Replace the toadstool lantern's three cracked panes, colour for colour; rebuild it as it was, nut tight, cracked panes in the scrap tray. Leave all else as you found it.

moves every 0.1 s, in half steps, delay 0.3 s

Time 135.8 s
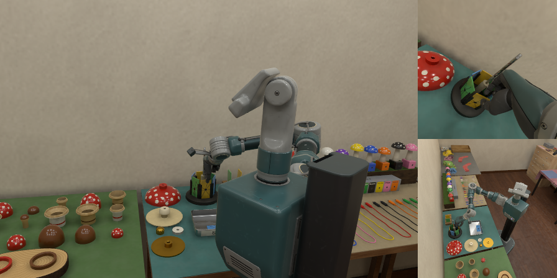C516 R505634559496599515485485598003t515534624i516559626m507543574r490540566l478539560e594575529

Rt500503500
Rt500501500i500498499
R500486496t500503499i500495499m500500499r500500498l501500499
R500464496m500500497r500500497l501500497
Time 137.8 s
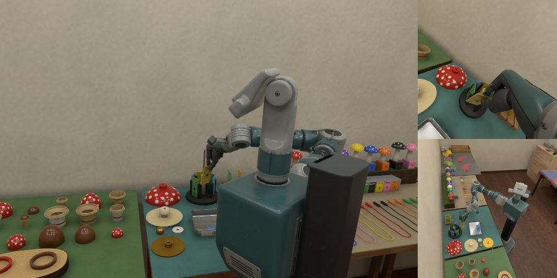C516 R507616547479596516450475583000t515536624i517551625m507544569r490541561l478540555e612579521

R507522458506462510500
R508522460506464510500
R507520458506464510500
R507522458505462511500
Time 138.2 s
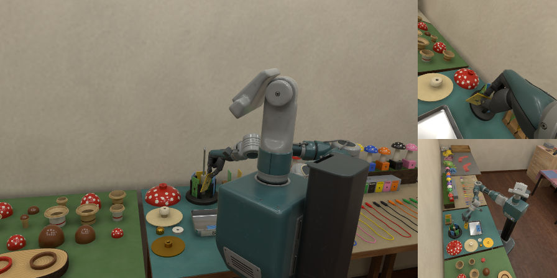C516 R508620539467594514433467566000t515536624i517550625m507544569r490541561l478540555e623587514

R507522458505462511500
R508522460506462510500e530518466
R508522460506462510500e521518472
R506522461506462510500e515512479
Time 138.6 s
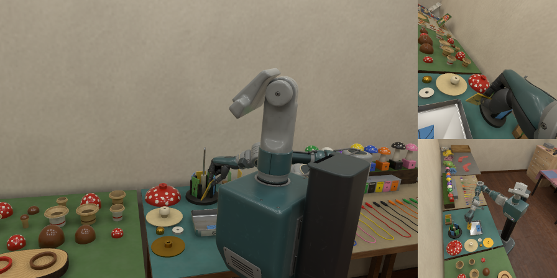C516 R510625530458590507421459545000t515536624i517550625m507544569r490541561l478540555e631592506

R506524461506462510500e509508485
R506522461508464510500e508508488
R506522463506464510500e505516491
R504520462506464510500e499514498
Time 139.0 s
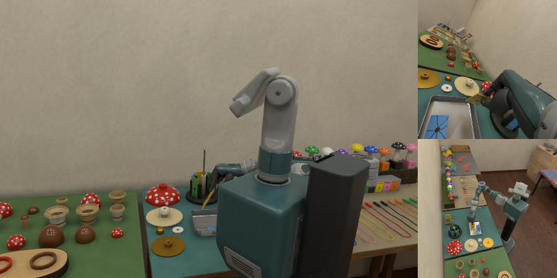C516 R511629524451587500415453525000t515536624i517550625m507544569r490541561l478540555e635595501

R502516467506470509500e498512501
R500506478504482505500e498506501
hold
hold
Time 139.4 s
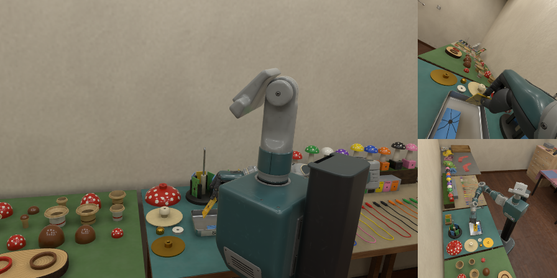C516 R512634515446583490416445499000t515536624i517550625m507544569r490541561l478540555e636597500

hold
R497512499500502494500
R496524500502504488500t500505499
R494530500503504486500t500502500i500499500
R494528500501502487500t500499500i500501500
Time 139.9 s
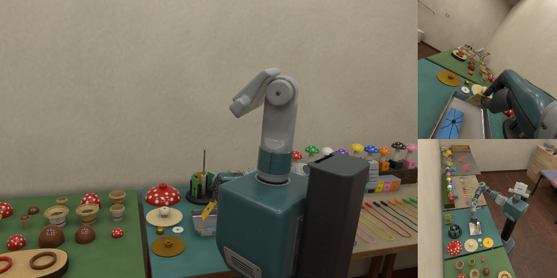C516 R512635514445583488417444494000t515536624i517550625m507544569r490541561l478540555e635598500

R501518502501502491500i500502501
R507510501t501498500i500502501
R520510501t500498500i499504501
R527514502t500495500i499507501m500500501r500500501l500500501
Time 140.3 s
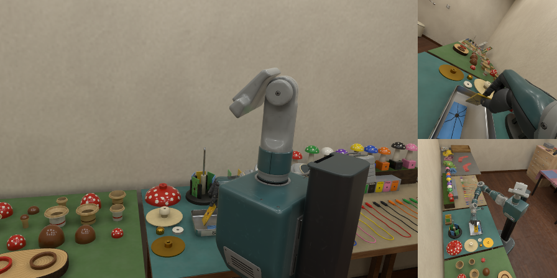C516 R511640514452587489413452495000t515534625i517550625m507544569r490541561l478540555e633594504

R529518503t500491499i498514500m500500503r500500502l500499502
R529520503t500494500i499511500m500500504r500499503l501498503
R528520504t500497500m500500502r500499503l501499503
R528518504m500500502r500500502
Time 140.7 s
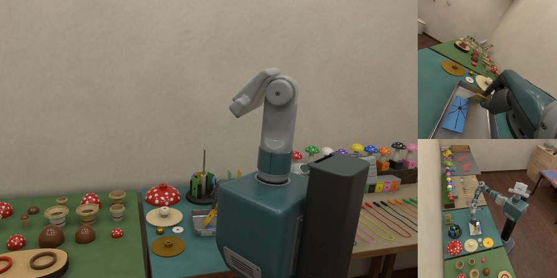C516 R515643515454588490412453496002t515531625i516554626m507544569r490541561l478540555e635596501

R527506502m500500502r500500502
R524498501l500500501
R515494500t500501500
Rt500503500
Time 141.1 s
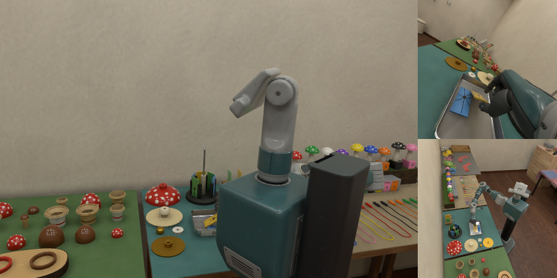C516 R521647517453588490412453496014t515525625i515564626m507544572r490540564l479539558e638598496

Rt500504499i500499499
R499500498
Rt500502500
hold
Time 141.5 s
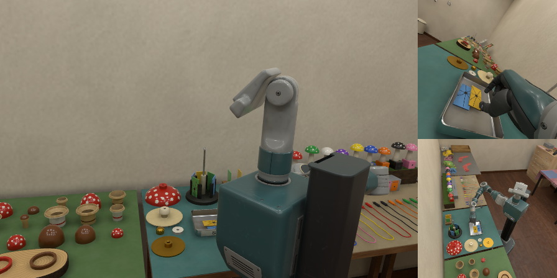C516 R524647517453588490412453496013t515526625i515565626m507544574r490540566l479539559e640600493

hold
R497498499
hold
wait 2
R506492526502500495500t500502500
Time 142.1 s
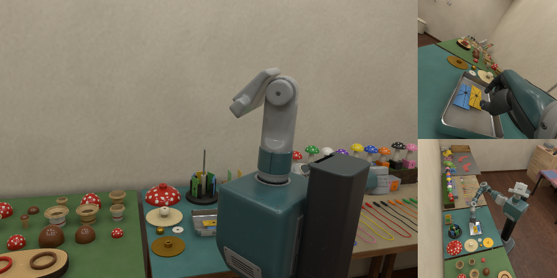C516 R524647517453588490412453496009t515530624i516563625m507544574r490540566l479539559e640600493

R513484557503498490500t500505499i500497499m500500498r500500498l500500499
R518476588504498488500t500501500i499500500m499500500r500500501l501500500
R522472601503498486500t500503499i500497500m500500499r500500499l500500499
R522470608505498485500t500499500i500501501m500500501r500500501l500500501
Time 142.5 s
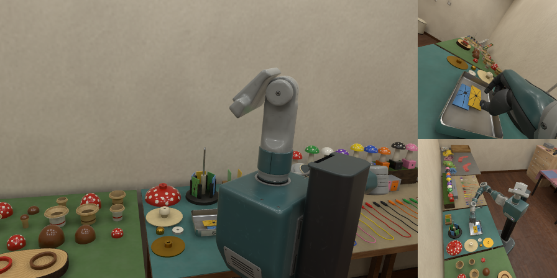C516 R524646519454588490411454495009t515530625i516563625m507544574r490540566l479539559e640599493

R522470608504496483500t500502500i500499500
R523470609504496483500t500498500i500501500
R525468609505498485500
R525468609505498485500
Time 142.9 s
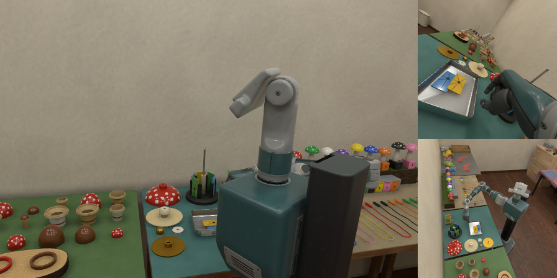C516 R529641539463592491408462493004t516533624i516562625m506544573r490540565l479539559e635596501

R524470607506498483500
R524470607506496483500
R524470607504496483500
R525470609505498485500
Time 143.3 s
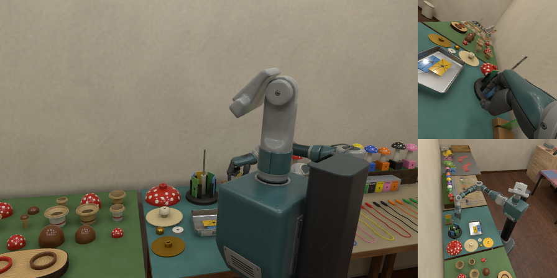C516 R534636559472596493405471490006t515532624i516562625m506544574r490540566l478539560e626589511

R523474605507498484500
R518498577505498487500
R513520547
R508522519
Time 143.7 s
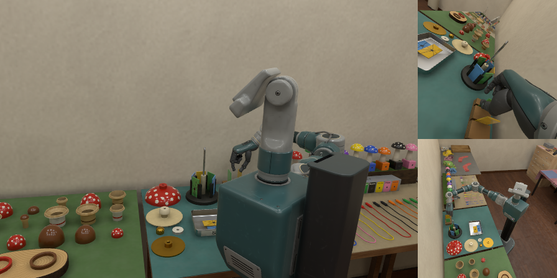C516 R539630581483598494403482487007t515531624i516562625m506544574r490540566l478539560e611582522

R504508505
R500498496501500497500
R500498496
hold
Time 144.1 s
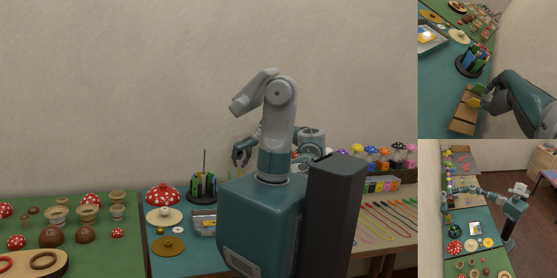C516 R542631596489599497402489486007t515531624i516562625m506544574r490540566l478539560e599581528

R501508497
R503524497
R504536498t499503500i500496500
R503538497
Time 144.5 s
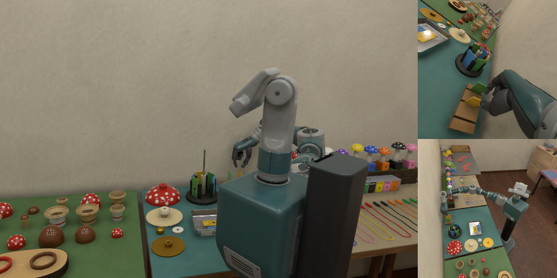C516 R542631596490599497402490485007t515531624i516562625m506544574r490540566l478539560e598581528

R500528496t500503500i500496500
Rt500503500i500496500
Ri500496500
Rt500503500i500496500
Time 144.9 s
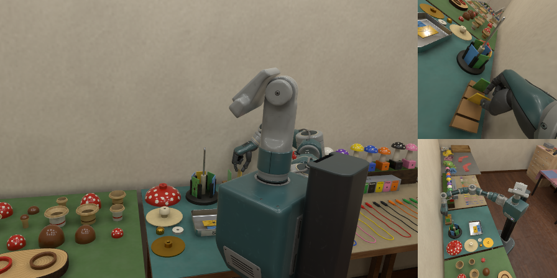C516 R543636597490599497402490485005t515533624i516561625m506544574r490540566l478539560e598583528

Rt500503500i501495500
Rt500503501i501495500
Rt500501501i500497500
Rt500503499i500496498m500500499r500500499l500500499
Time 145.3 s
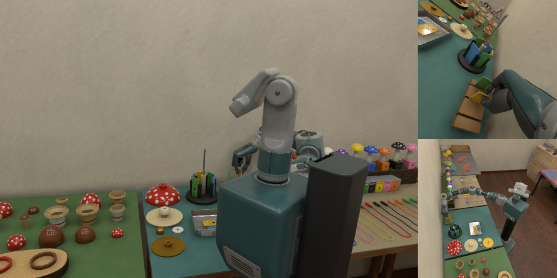C516 R543639596490599497402490485000t515536624i516555625m506544574r490540566l478539560e598584528

Rm500500497r500500497l501500498
R500498496t501507498i501494498l501500497
Rm500500497r500500497
Rm500500497r500501498l500501498
